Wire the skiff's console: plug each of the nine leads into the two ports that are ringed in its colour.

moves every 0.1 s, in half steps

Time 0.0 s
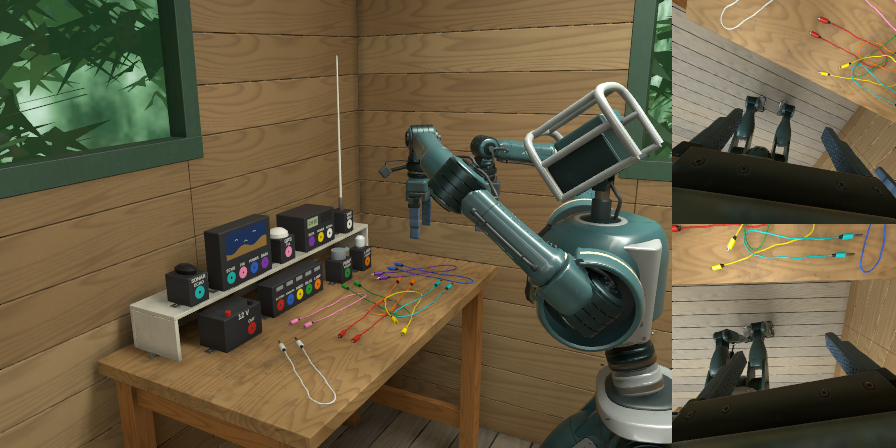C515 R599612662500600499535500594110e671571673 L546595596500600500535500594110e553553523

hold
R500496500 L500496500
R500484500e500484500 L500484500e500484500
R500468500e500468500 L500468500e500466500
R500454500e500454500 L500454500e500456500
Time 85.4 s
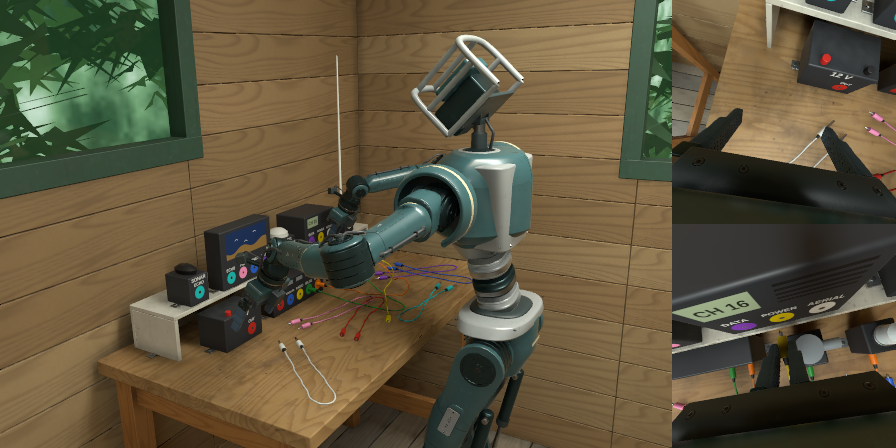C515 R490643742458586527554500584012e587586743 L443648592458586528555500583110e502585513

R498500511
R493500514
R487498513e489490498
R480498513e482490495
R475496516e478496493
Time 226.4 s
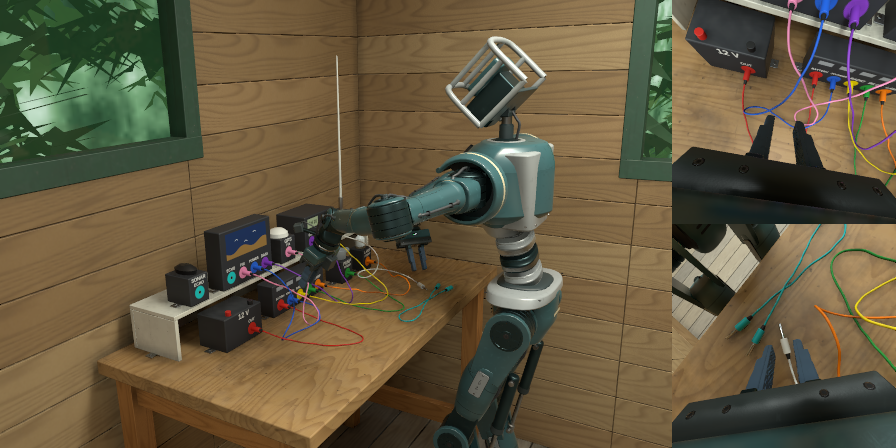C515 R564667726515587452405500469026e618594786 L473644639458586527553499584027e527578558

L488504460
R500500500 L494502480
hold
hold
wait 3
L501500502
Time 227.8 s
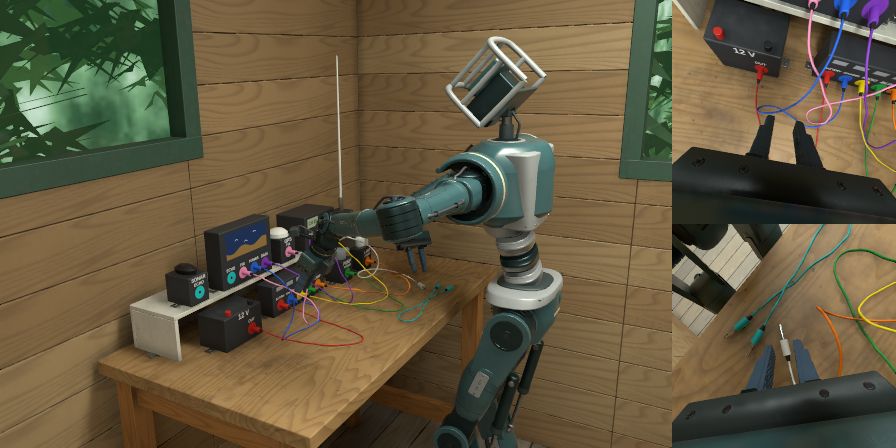C515 R564669726516587453405500468026e618595785 L472644634458586527553500585027e530578556

R503546501500496500500e490516492
R503550501e492520491
R503546501500498500500e495522492
R501532502e496516493
R500520500500500500473e497512495
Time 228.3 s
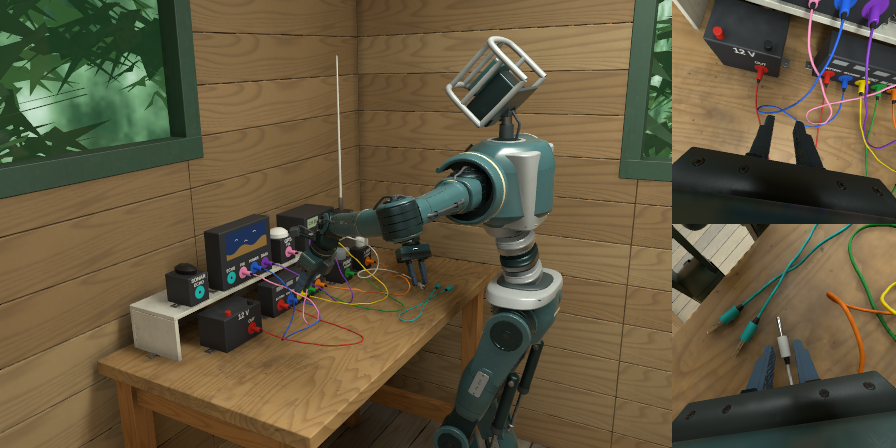C515 R565680726518586453406500465026e615599783 L472644634458586527553500585027e530578556

R500508500e499504498
R500506500
hold
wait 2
R500504500
R500496500
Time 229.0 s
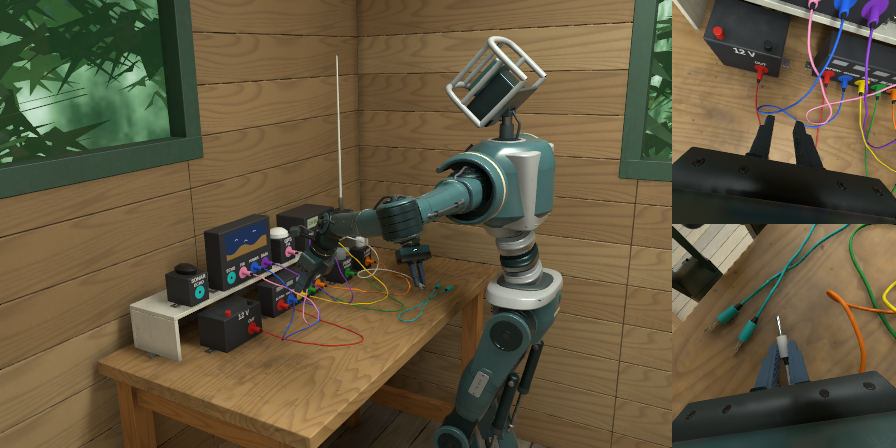C515 R565680726517586453406500465012e615600783 L472644634458586527553500585027e530578556

R500484500
R498462501500508500500
R495444503500518500500
R488436510500534500500
R480440517500546500500e536462519
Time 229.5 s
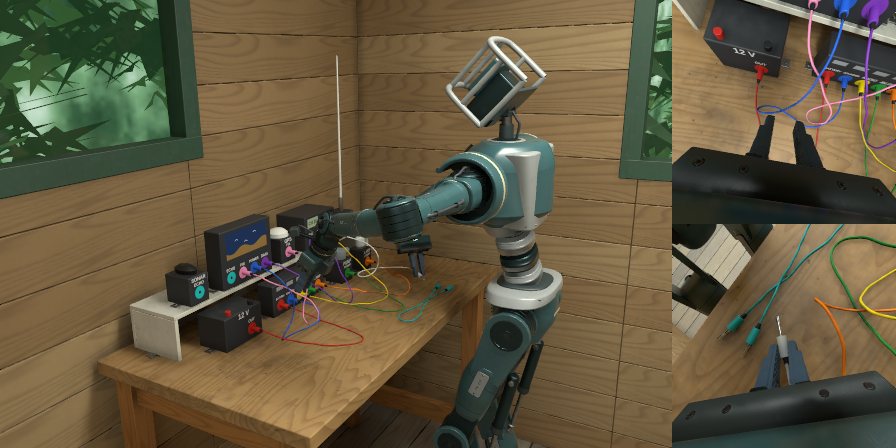C515 R563670727511587451402500478012e620595786 L472644634458586527553500585027e530578556

R469452530500556500500
R461464539500562500500
R457472544500566500500
R458474546500566500500
R458474549500566500500
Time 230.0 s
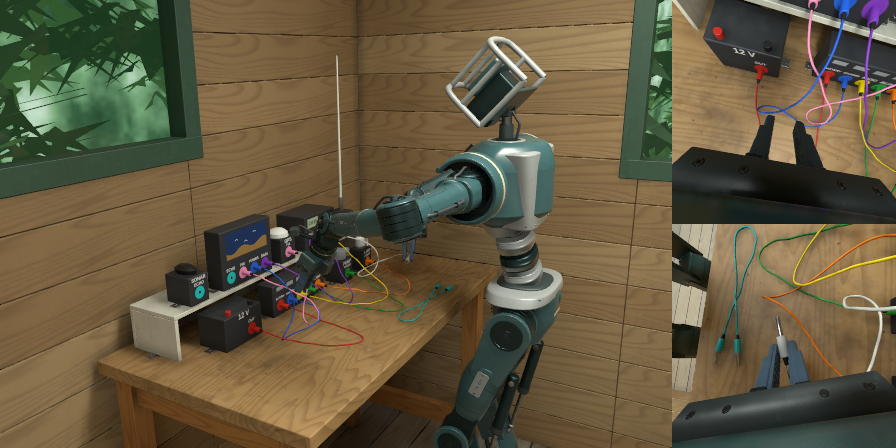C515 R554661737484587453406500533012e629589789 L472644634458586527553500585027e530578556

R456476550500566500500
R457476552500566500500e515480505
R459476551500564500500e509480503
R460474552500566500500e507482503
R461476554500566500500e501486502
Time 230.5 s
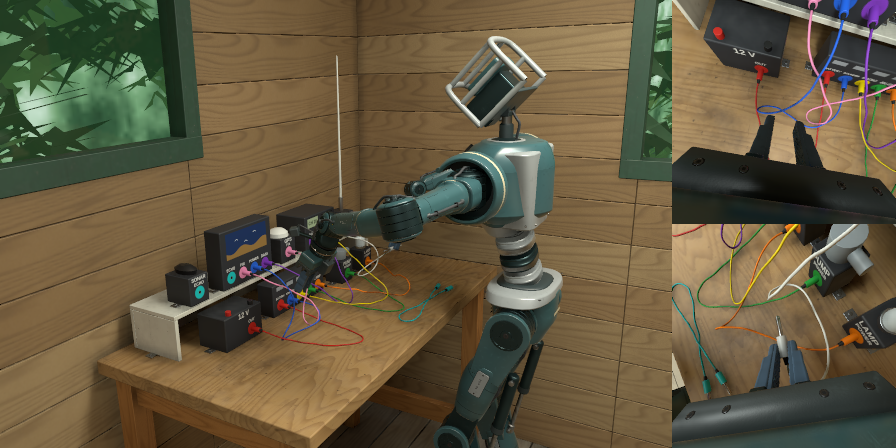C515 R543654750460587470440500580012e633585790 L472644634458586527553500585027e530578556

R461476554500566500500e497484502
R461474554500566500500
R463474553500566500500
R464474554500568500500
R465476553500568500500
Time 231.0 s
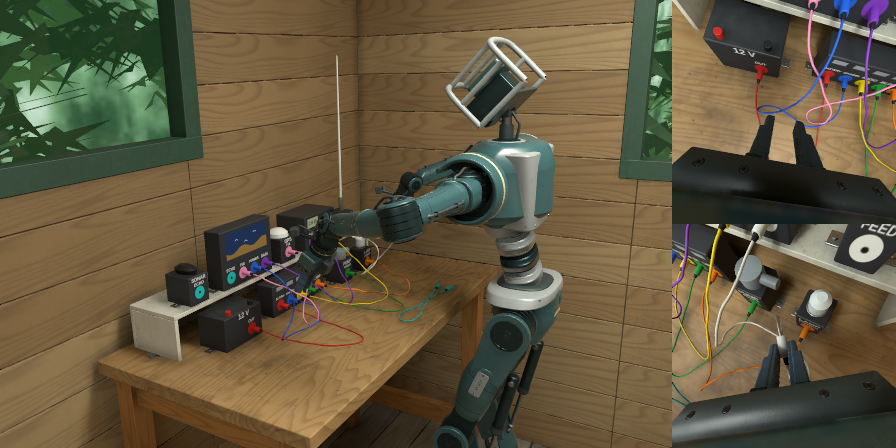C515 R533647764450587497495500600012e630582790 L472644634458586527553500585027e530578556

R465476553500566500500
R463480550500562500500
R461484547501558502500
R461492539501546502500
R464498533500534500500e456494488
